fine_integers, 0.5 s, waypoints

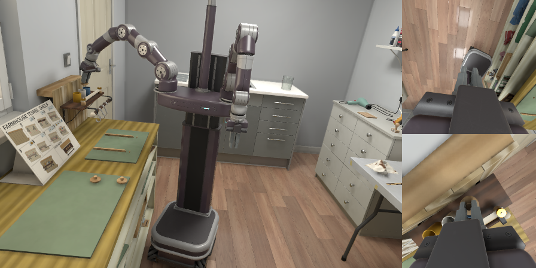R -45 -779 309, -6 -37 -93, -99 17 0, 14. L 328 260 222, 0 0 -100, 26 -97 0, 13. Base. Camera 1558 368 739, -91 -20 -37, -25 96 10
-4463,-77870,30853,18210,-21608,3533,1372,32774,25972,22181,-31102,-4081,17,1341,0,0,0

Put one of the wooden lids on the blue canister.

-4100,-76650,29954,18210,-21616,3537,8,32827,25970,22169,-31227,-3944,-74,1341,-24,0,-3
